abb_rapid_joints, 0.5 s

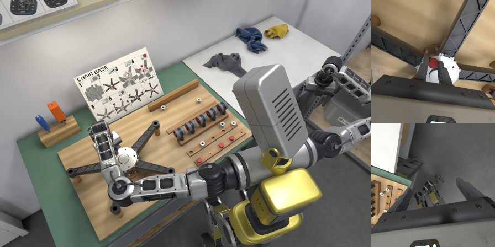R joints 134 89 -109 122 -75 111 -110, 300 -380 257, 0 0 -100, -57 -82 0, 110. L joints 65 81 -65 77 86 -90 20, 395 558 117, 0 0 -100, 41 -91 0, 24. Torso joints 374. Base. Camera -231 401 1124, 55 -18 -81, -31 -95 -1
T_ROB_R: MoveAbsJ [134.0,89.1,-108.8,122.0,-75.4,110.8,-109.5], vmax, fine, tool0;
T_ROB_R: g_MoveTo 110.0;
T_ROB_L: MoveAbsJ [65.1,81.5,-64.9,77.4,86.5,-89.6,19.7], vmax, fine, tool0;
T_ROB_L: g_MoveTo 23.7;
Set_torso [373.7];
Set_base [0.0,0.0,0.0];

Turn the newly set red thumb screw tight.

T_ROB_L: MoveAbsJ [67.8,81.6,-68.2,77.4,87.0,-89.2,-48.1], vmax, fine, tool0;
T_ROB_L: g_MoveTo 0.0;
